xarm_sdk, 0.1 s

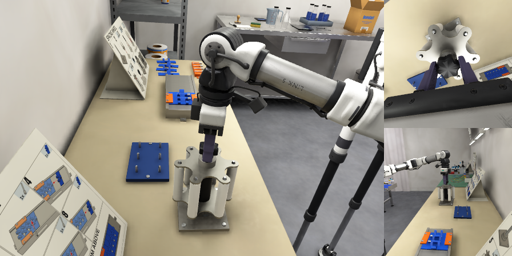R 777 -5 188, 0 0 -100, 49 87 0, 43. Camera 1017 438 546, -34 -78 -52, -93 36 7
arm.set_servo_cartesian([777.1, -4.9, 188.5, -179.8, 0.0, 150.6])
arm.set_gripper_position(328)

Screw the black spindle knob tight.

arm.set_servo_cartesian([777.6, -4.2, 188.5, -179.8, 0.0, 149.4])
arm.set_gripper_position(252)
